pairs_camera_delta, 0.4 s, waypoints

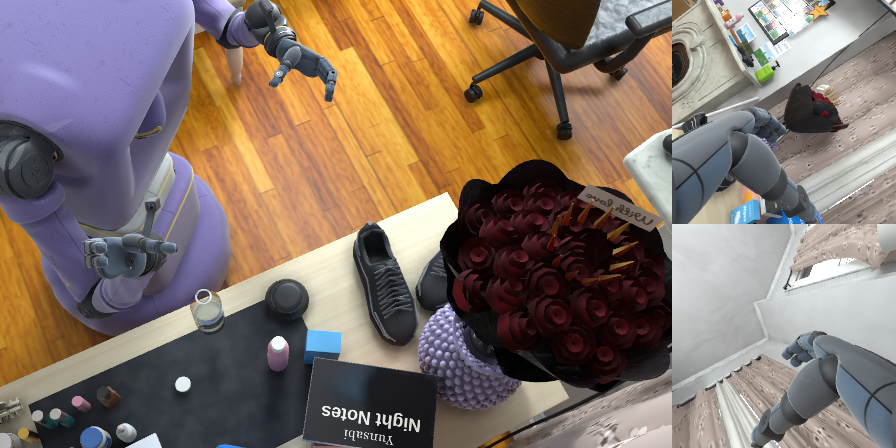R -278 38 1043, 64 2 -77, -77 7 -64, 83, tips 17 -11 104, 26 92 107, 7 92 107. L -62 -252 1381, -9 83 -54, -98 -17 -8, 83, tips 17 11 104, 26 -92 107, 7 -92 107. Camera 2337, 8 -38 -92

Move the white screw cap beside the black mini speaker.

R: position x=+63 y=-3 z=+59 rotation rx=-16.2 ry=-21.6 rz=+6.5 thumb thumb_x=+0 thumb_y=+0 thumb_z=+0 | L: position x=+0 y=+0 z=+0
